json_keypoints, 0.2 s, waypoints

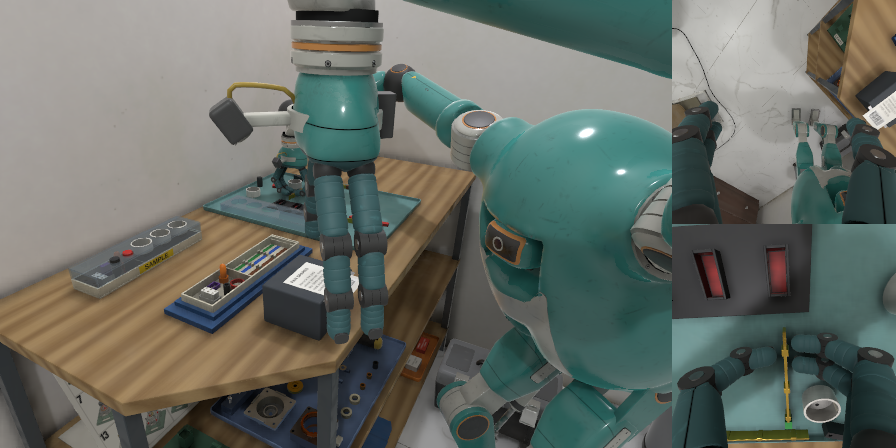R 433 -598 11, 0 0 -100, 76 -65 0, 13, tips 0 -16 130, 12 15 131, -12 15 131. L 522 263 288, 0 0 -100, 0 -100 0, 126, tips 0 75 145, 12 -74 147, -12 -74 147. Base. Camera 593 555 462, -22 -88 -42, -97 23 3
{"right": {"points": [432.9, -597.4, 131.4, 419.8, -586.8, 11.4, 445.2, -608.4, 11.4], "thumb": [0.0, -15.6, 129.5], "index": [11.5, 14.7, 130.7], "middle": [-11.5, 14.8, 130.6]}, "left": {"points": [522.2, 263.2, 408.3, 522.3, 190.1, 288.3, 522.1, 336.2, 288.2], "thumb": [0.0, 75.1, 145.4], "index": [11.5, -74.1, 146.5], "middle": [-11.5, -74.1, 146.5]}, "base": [0.0, 0.0, 0.000]}

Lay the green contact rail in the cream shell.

{"right": {"points": [432.9, -597.4, 131.5, 423.2, -589.7, 11.6, 441.8, -605.5, 11.5], "thumb": [0.0, -10.6, 129.5], "index": [11.5, 9.7, 130.7], "middle": [-11.5, 9.8, 130.6]}, "base": [-0.1, 0.1, 0.000]}
